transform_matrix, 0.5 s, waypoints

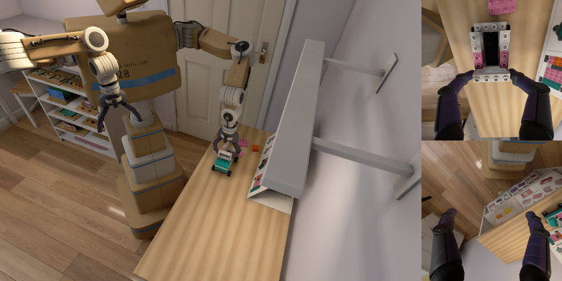R 284 -122 1081, 0 0 -100, 0 100 0, 126, tips 0 -74 146, 0 74 147. L 438 268 889, -1 -1 -100, 79 62 -1, 57, tips 0 37 146, 0 -37 146. Base. Camera 1023 -150 1660, -62 36 -70, 46 89 5
right matrix: -1.000 0.000 -0.003 0.284 0.000 1.000 -0.002 -0.122 0.003 -0.002 -1.000 1.081; gripper: 0.126; thumb: 0.000 -0.074 0.146; index: 0.000 0.074 0.147
left matrix: -0.615 0.788 -0.010 0.438 0.788 0.615 -0.008 0.268 0.000 -0.013 -1.000 0.889; gripper: 0.057; thumb: 0.000 0.037 0.146; index: 0.000 -0.037 0.146
base: 0.000 0.000 0.000

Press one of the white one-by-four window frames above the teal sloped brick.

right matrix: -1.000 0.000 -0.002 0.284 0.000 1.000 -0.004 -0.122 0.002 -0.004 -1.000 1.081
left matrix: -0.615 0.788 -0.010 0.437 0.788 0.615 -0.008 0.271 0.000 -0.013 -1.000 0.883; gripper: 0.042; thumb: 0.000 0.011 0.139; index: 0.000 0.001 0.134
